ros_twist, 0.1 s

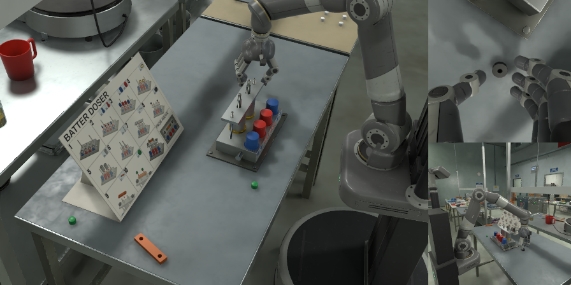R 490 -262 870, 2 1 -100, 97 25 2, 44, tips 0 -35 175, 30 32 178, 0 32 178, -30 32 178. Base. Camera 352 1274 2017, 13 -71 -69, -98 -20 3

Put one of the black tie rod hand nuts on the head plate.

twist: {linear: {x: -0.005, y: 0.000, z: -0.073}, angular: {x: 0.00, y: 0.00, z: 0.00}}
gripper: {position: 0.045}
thumb: {thumb_x: 0.000, thumb_y: 0.000, thumb_z: 0.000}
index: {index_x: 0.000, index_y: 0.009, index_z: 0.000}
middle: {middle_x: 0.000, middle_y: 0.000, middle_z: 0.000}
ring: {ring_x: 0.000, ring_y: 0.000, ring_z: 0.000}
cmd_vel: {linear: {x: 0.000, y: 0.000}, angular: {z: 0.00}}
